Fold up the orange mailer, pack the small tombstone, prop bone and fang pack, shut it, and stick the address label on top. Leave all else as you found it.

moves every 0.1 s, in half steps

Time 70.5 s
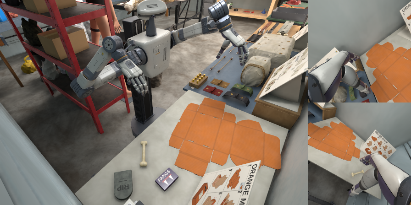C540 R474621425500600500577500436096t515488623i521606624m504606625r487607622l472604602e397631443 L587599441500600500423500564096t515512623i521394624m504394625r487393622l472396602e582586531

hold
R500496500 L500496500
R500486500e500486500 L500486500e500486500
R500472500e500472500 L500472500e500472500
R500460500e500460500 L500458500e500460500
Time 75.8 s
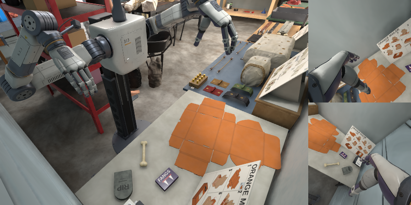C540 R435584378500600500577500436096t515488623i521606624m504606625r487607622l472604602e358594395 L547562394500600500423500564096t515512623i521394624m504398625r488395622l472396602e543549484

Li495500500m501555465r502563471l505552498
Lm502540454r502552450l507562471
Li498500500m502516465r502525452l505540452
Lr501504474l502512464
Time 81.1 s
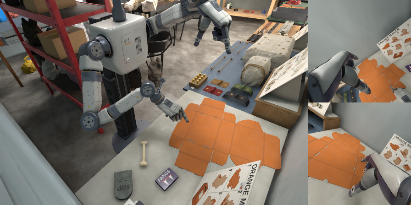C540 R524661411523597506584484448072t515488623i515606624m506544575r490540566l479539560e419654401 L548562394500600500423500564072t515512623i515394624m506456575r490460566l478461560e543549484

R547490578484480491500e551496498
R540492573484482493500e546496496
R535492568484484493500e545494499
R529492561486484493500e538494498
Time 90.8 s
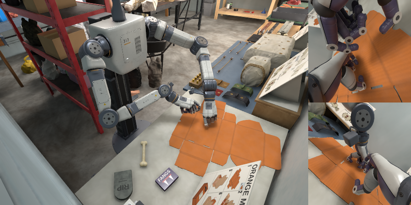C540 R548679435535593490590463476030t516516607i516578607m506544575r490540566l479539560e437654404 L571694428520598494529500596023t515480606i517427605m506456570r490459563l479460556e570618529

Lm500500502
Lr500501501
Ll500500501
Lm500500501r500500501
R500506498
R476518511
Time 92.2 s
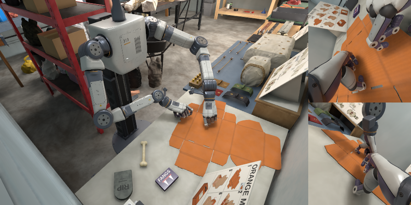C540 R539691440535593491590464476030t515516607i516578607m506544575r490540566l479539560e427658408 L571694428520598493529500596023t515480606i517427605m506456573r491459565l478460558e570618529

hold
R507514492502500508500
R509514492505500513500
R509514492504500511500t501499500
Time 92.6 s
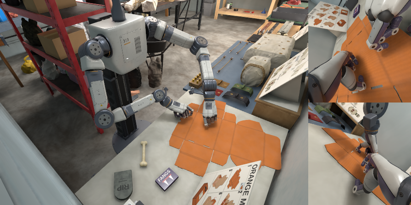C540 R539692439530595492592469475030t516516607i516578607m506544575r490540566l479539560e429657407 L571694428520598493529500596023t515480606i517427605m506456573r491459565l478460558e570619529

hold
hold
R514510489
R523508485
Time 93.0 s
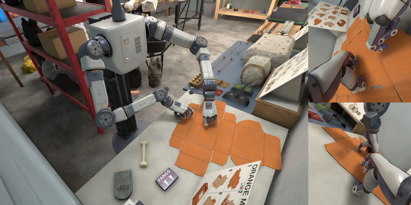C540 R539692439528596493592471475030t516516607i516578607m506544575r490540566l479539560e431657407 L571694428520598493529500596023t515480606i517427605m506456573r491459565l478460558e570619529

R523508485
R521506485
R519504486t499503499
R519500486t499504499
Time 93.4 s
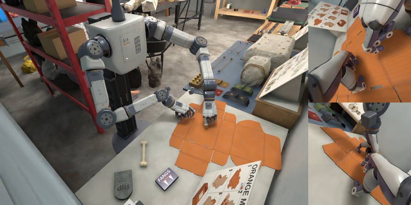C540 R541692438527596493593472475034t518512608i516578607m506544575r490540566l479539560e432657407 L571694428520598493529501596023t514480606i517426606m506456573r491459565l478460558e570619529

R520492488t498505499
R520484488t498506498
R522478487t497507497
R523472485t496509496
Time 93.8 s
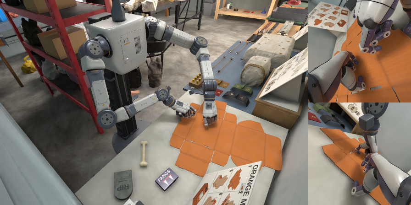C540 R542690438527596493593472475035t518511609i516578607m506544575r490540566l479539560e433656406 L571694428520598493529501596024t514480606i517426606m506456573r491459565l478460558e570619529

R527468482
R532466479t496510495e526484486
R542464475t495511494e532482485
R547466472t495512494e534482487
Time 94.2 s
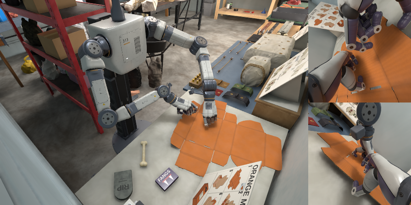C540 R543683437527596494593472475035t518511609i516578607m506544575r490540566l479539560e436654404 L571694428521598493529501596024t513480606i517426606m506456573r491459565l478460558e569619529

R542482475t495513493
Rt496510495
Rt497504497
R514522487
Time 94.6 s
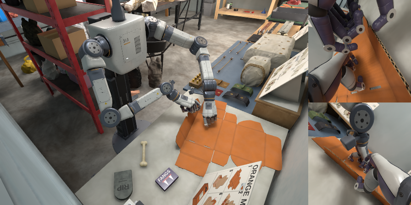C540 R547677435528596493592471475020t513526602i516578607m506544575r490540566l479539560e440652403 L571694428520598493529501596024t513480606i517426606m506456573r491459565l478460558e570619529

R512522487t500497501
Rt500495502
Rt501493503
Rt501492503
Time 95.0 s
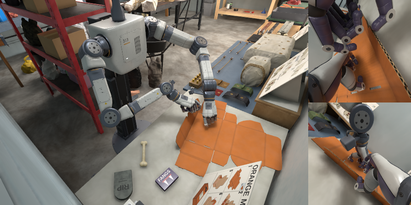C540 R547677435529595493592470476022t513524603i516578607m506544575r490540566l479539560e440652403 L571694428521598493529501596024t513480606i517426605m506456573r491459565l478460558e570619529

Rt502492503
Rt502490503
Rt501491502
hold
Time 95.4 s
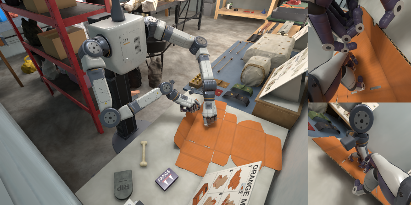C540 R547677436528596493593471475033t516513608i516578607m506544575r490540566l479539560e440652403 L571694428521598493529501596024t513480606i517426606m506456573r491459565l478460558e569619529

hold
Rt499502499
Rt498505498
Rt498506498
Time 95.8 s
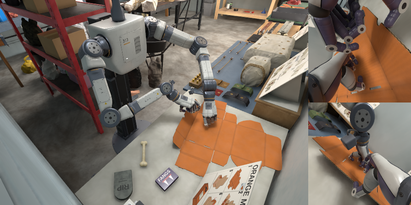C540 R547678436527596494593472475037t517509608i516578607m506544575r490540566l479539560e440652403 L571694428521598493529501596024t513480606i517426605m506456573r491459565l478460558e570619529

R505510487497500495500t497505501i499503504
R479492488494502483500
R454486487493502477500t495500507i499504507
R437502482496500478500t497498506
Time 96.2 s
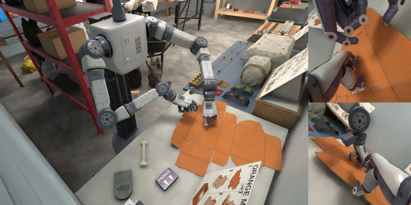C540 R543676434535593491590464475035t514513611i515582613m506544575r490540566l479539560e433654402 L571694428520598493529501596024t513480606i517426605m506456573r491459565l478460558e570619530

R441528470497500486500t500497505i500503504
R452554455498500492500e421490486
R476558442e445486483 L503534504
R512546432t501499500e484484481 L510534500
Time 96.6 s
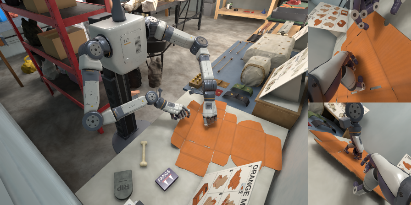C540 R533682428541590489587457476039t514510616i515585616m506544575r490540566l479539560e417652399 L571694428520598493529501596024t513480606i517426605m506456573r491459565l478460558e570619529

R543516434e522482479 L518534496
R551478451501500504500 L523536493
R548456465502500510500 L527536490
R548458474507500523500 L529538490500502500500
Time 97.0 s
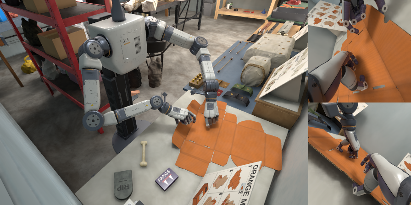C540 R540681417539591489588459476041t515508616i515585616m506544575r490540566l479539560e423648395 L573694426520598494529500596025t520481606i517426606m506456573r491459565l478460558e569618527

R552476473509500533500t499502498i500499499 L529538490
R554490472510500539500t499503498 L522538496
R554500472512500538500t499504499i500498499
R554508472511500534500t500509500i501493500m500500498r500500499l500500499
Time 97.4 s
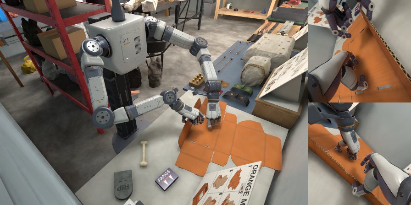C540 R548678413517598495595482474041t516508615i515583615m506544575r490540566l479539560e440640390 L576694425520598494530500595024t520481606i517426606m506456573r491459565l478460558e569619525

R552516473508500527500t500515499i501488499m500500497r500500497l500500497
R549522471502500512500t501522497i502482497m500500497l501500497
R545528472500500500500t501519497i502487497m500500497r500500497 L513538503
R542530475499500494500t501517497i501491498m500500497r500500497l501501498
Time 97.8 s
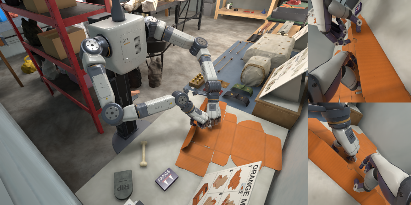C540 R555680409507600498596493474019t516521615i517566613m506544571r490540563l479539557e450637392 L576694425520598494530500596024t520481606i517426606m506456573r491459565l478460558e569619525

R534530479t499495494i499510495m500500503r500500502l500500502
R523524485500500498500t500493491i499512495r500501503l500499502
Rt498495491l500499503
Rt498500493r500500502
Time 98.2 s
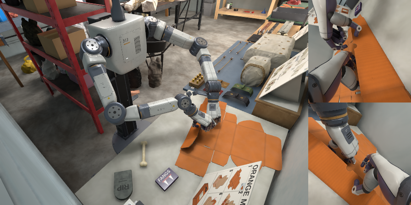C540 R559683407509600498596491474029t518515607i516575608m506544574r490541565l479539559e452637393 L576694425520598494530500596024t520480606i517426606m506456573r491459565l478460558e569619525

Rt497500495
Rt497500495
Rt497500495
hold
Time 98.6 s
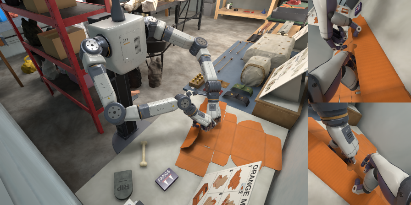C540 R559683407509600498596490474027t517518606i516576608m506544574r490540566l479539559e451637393 L576694425520598494530500596024t520480606i517426606m506456573r491459565l478460558e569619525

hold
hold
R472498512500500500500e470500486 L513494503
R437486530t499499498i500499500 L511452506500500502500t496498500i500500501m500500501
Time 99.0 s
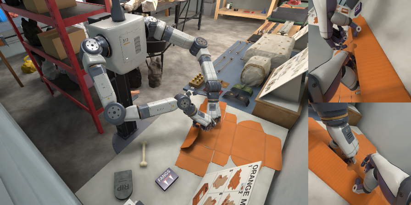C540 R558682408510599498596490474025t516520605i516576608m506544574r490540566l479539559e450637392 L576694425520598494530499595025t518481606i516425606m506456573r491459565l478460558e569618526

R427490534497504496500t500501500i500496499r500500499 L504420507497492505500t499494499i501505500m500500499
R438496525496510491500t501501501m500500498r500500497l500501498 L487416517495484507500t500489498i501511497m500500497r499500497l501500498e520456535
R452504516496514489500t501502500i501496499m500500497 L481436528496474511500t500498501i500503501m500500501r500500502l501501501e514468540
R465510507496516491500t501504500i501497499m500500497r500500497l500500498 L485458534495466513500t500499500i500503500m500500502r500500501l500500501
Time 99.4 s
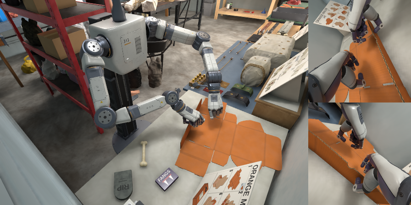C540 R545680413515599495594484469022t516521606i517572607m506544572r490540564l479540558e438641391 L575679428517598494520503598014t517473605i517432606m506456571r490460563l479461557e573611533

R474514501496516493500t500504500i500496500m500500497r500501498l500500498 L485472534495462515500t500503501i499497502m500500503r500500503l500500502
R474510501496516491500t500505500i500496500m500500497r499501498l500500498 L483474534495462517500
R470508504496516491500t500505499i500495499m500500497r499501498l500501498 L479472537493464518500
R470508504496514491500t501506499i501495499r500500498 L478474539493464516500i500501500
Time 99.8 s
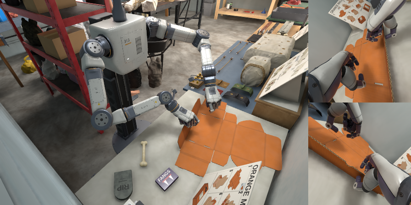C540 R540682413520597491588478459014t517527605i517567606m506544568r490541561l478540555e432645393 L571673435507600493493507600018t517476606i517430608m506456574r490460566l479461559e573611543

R482506502499510494500t501501501i500499502m500500506r500499505l501499504 L480482539493462514500t500499500
R494504501500504498500t500500501i500498501m500500506r500499505 L479490537490462512500
Rt500505498i501493498m500500502r500500501l500500501 L479498537488462511500
Rt500499500i500501500m500500502r500500502l500500501 L478502539486464509500
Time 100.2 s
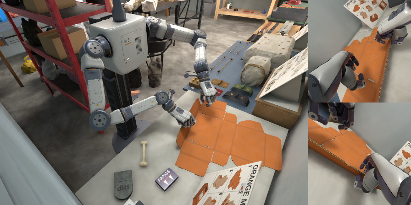C540 R538683413522597489586475455008t517530605i518563606m506544573r490541564l479539559e430647394 L567670443501599487467513594016t517475606i517431608m506456574r490460566l479461559e571615553

Rt500498501 L476506540484464510500
Ri499505502 L476508542483464508500
L476508540485462507500
L476510542485462507500
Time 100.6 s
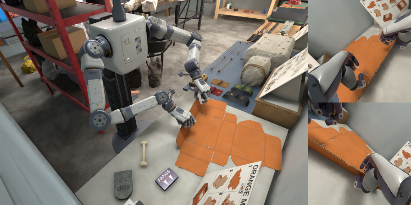C540 R538683413522597489586475455012t517528606i517566608m506544574r490540566l479539559e430647394 L562671450500597476444520580016t517475606i517431608m506456574r490460566l479461559e566621563

L476510540486462509500e477526535
L478512539486464509500t500497500i500503500
L485522528489472506500i500504499m500500499r500500499
L497536515493482504500i500502500m499500500r500501500
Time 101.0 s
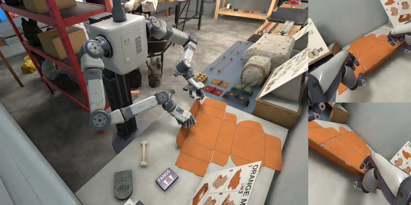C540 R538683413522597489586475455012t517528606i517566608m506544575r490540566l479539559e430647394 L558673457502595467427523564014t517474606i517433608m506456574r490460566l479461559e561627569

L509546502496490501500t501497499i501504499m500500499r500500499l500500499
L513550495498496500500t501500500i500500501m500500501r500500501l500501500
L509536494t500499499i500503499m500500499r500500499l500500499
Lt500501501i500499501m500500501r500500501l500500501
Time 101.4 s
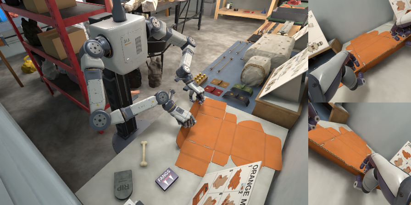C540 R538683413522597489586475455012t517528606i517566608m506544575r490540566l479539559e430647394 L559682457503594465423524559010t518471606i518435608m506457574r490460566l478461559e558631569

Li500499500
R500500500t500505500i500495500 Lt500496501i500504501m500500501
Li500505500
Ri500495500 Lt500496500i501505500r500500499
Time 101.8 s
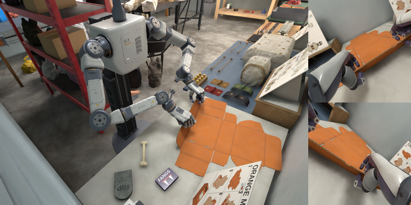C540 R538683413522597489586475455008t517530606i518564608m506544574r490540566l479539559e430647394 L559682457503594465423524559008t518470607i518437608m506457574r490460567l478461560e558631569

Rt501501500i501495500 Lt500497500i501506500
Rt500497500i500495500
Ri501495500 Lt500498500i500505500
Ri501495500 Lt500498500i500506500
